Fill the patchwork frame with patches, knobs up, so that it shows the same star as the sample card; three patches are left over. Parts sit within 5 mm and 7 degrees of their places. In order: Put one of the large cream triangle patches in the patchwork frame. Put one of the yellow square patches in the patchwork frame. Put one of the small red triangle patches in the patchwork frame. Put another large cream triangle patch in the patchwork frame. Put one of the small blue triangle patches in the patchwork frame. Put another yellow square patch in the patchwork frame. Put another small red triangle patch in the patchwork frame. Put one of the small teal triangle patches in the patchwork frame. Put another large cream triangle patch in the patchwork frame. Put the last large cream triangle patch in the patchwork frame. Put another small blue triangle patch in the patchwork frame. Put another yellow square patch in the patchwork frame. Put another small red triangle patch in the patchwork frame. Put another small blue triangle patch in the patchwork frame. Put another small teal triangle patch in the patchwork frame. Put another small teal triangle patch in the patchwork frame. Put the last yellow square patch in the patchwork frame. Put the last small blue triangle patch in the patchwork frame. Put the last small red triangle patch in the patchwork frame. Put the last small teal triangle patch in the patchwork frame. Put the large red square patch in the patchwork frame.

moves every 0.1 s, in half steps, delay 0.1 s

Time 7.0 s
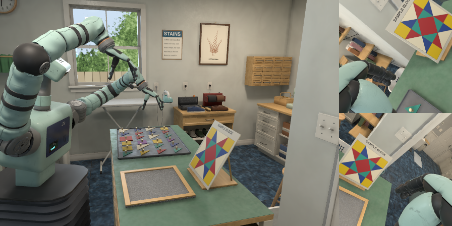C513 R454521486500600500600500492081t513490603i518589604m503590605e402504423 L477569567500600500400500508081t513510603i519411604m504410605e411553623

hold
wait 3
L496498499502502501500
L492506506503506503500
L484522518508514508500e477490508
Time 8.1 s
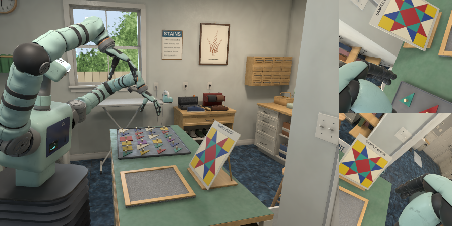C513 R454521486500600500600500492081t513490603i518589604m503590605e402504423 L473576573493599507403491521081t513510603i520411604m505410605e401550626

L453556572495534509500e415490515
L452554574489528501500e412496510
L455548570488522492500e415502507
L460540561489516487500e422506503
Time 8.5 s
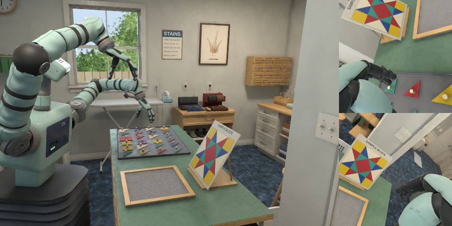C513 R454521486500600500600500492081t513490603i518589604m503590605e402504423 L463591590487599508413485548081t513510603i520411604m505410605e382547629

L465534550492512485500e436506499
L473526538493506488500e453508497
L483514524496502493500
L492504508
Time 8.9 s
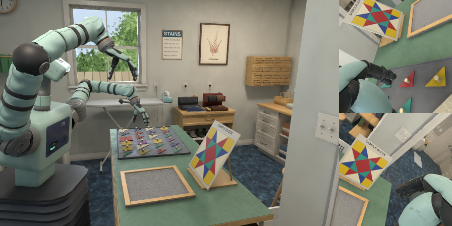C513 R454521486500600500600500492081t513490603i518589604m503590605e402504423 L456599602498600500417498556081t513510603i520411604m505410605e367549629

L496498501501500498500
hold
hold
hold
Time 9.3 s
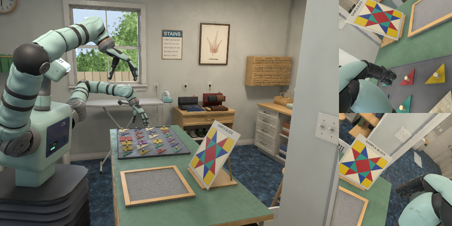C513 R454521486500600500600500492081t513490603i518589604m503590605e402504423 L455600603500600500417500556081t513510603i520411604m505410605e365549629

hold
hold
L497494495
hold
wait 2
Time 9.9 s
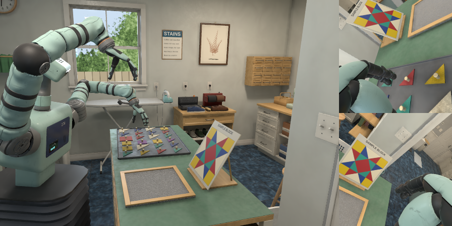C513 R454521486500600500600500492081t513490603i518589604m503590605e402504423 L455600603500600500417500556081t513510603i520411604m505410605e365549629

R507502483500502500500 L497500497t500495501i500508501m500506500
R519508464500506500500 L497508497t500489501i500514501m500511500
R534516437500510500500 L499518498t500489501i500514501m500512500
R545524413500514500500 L499524498t500487500i500511500m500512500
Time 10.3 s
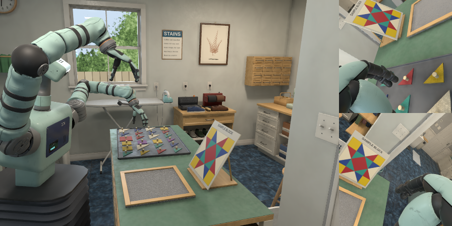C513 R457523481500600500599500489081t513490603i518589604m503590605e403505421 L454601603500600500417500556071t513504605i520421606m505418605e365549629

R548528397500516500500 L499528498t500488500i500511500m500512500
R544530390500516500500 L499528498t500488500i500511500m500512500
R536528386501516498500 L496528499t500489500i500506500m500511500
R529528383501516498500 L496530499t500498500i500499500m500501500
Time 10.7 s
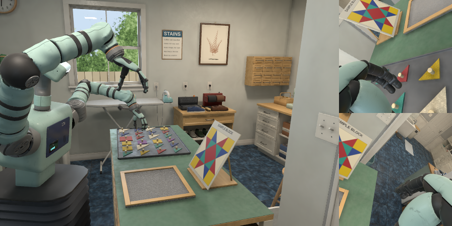C513 R468530458500600501597501478081t513490603i518589604m503590605e403511408 L455608603500600500417500556044t513490605i520434606m505432605e366549629

R521528381498516499500 L496530499t500501500i500502500m500501500
R515528380498516499500 L499530498t500497500i500503500m500503500
R507528379498516499500 L499530498t500499500i500502500m500502500
R502526384500516500500 L498526499502502501500i500502500m500502500
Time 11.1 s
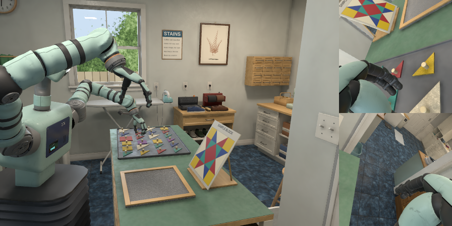C513 R473537431500600501594500466081t513490603i518589604m503590605e398518395 L455616603500600500417500556038t513487605i520436606m505436605e368549629

R498520412500512500500 L498518499t500499500i500502500m500501500
R495512445498506499500 L496510499500500500500
R494504476 L498504499
Lt500498500m500501500
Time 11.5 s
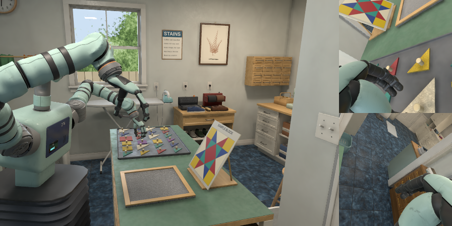C513 R473541414500600501591500459081t513490603i518589604m503590605e393524386 L455620603500600500418500557036t513486605i520438606m505437605e370549630

R498496499 L498498501t500498500i500499500
R498496499500502500500
hold
hold
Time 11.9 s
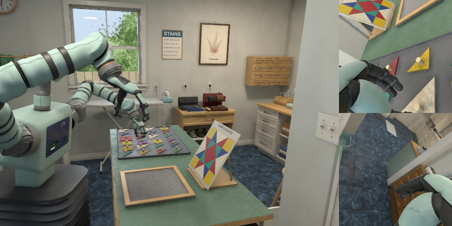C513 R473541414500600500591500458081t513490603i518589604m503590605e392524386 L455621603500600500418500557034t513484605i520438606m505438605e370549630

hold
hold
R496496499
R494494498
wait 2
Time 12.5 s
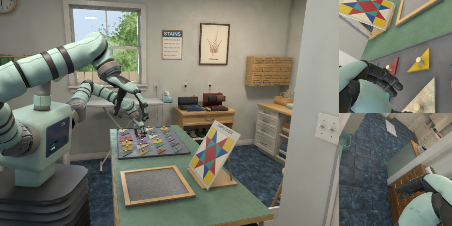C513 R472541414500600500591500459081t513490603i518589604m503590605e392524386 L455620603500600500418500557034t513484605i520438606m505438605e370549630

hold
L501520498t500495500i500506500m500505500
L503542497
L505546497t500495500i500506500m500505500
L503538497t500495500i500506500m500505500
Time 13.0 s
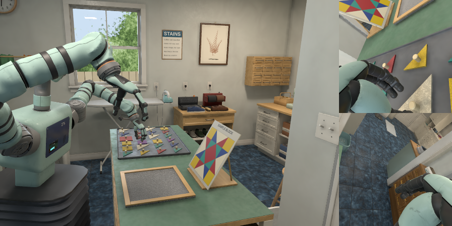C513 R472541414500600500591500459081t513490603i518589604m503590605e392524386 L455625603500600500418500557027t513481605i520441606m505441605e373550630

L499528498t500495500i500506500m500505500
L496518499t500495500i500506500m500505500
Lt500495500i500507500m500505500
L498498499t500495500m500505500
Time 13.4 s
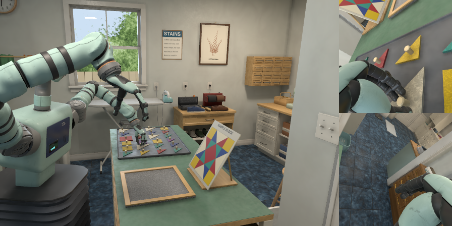C513 R472541414500600500591500459081t513490603i518589604m503590605e392524386 L456633602500600500418500557016t513476605i520448606m505447605e377551630

Lt499495500m500505500
Lt500498499i500502499m500501499
Li500503499m500501499
L498494499t500499499
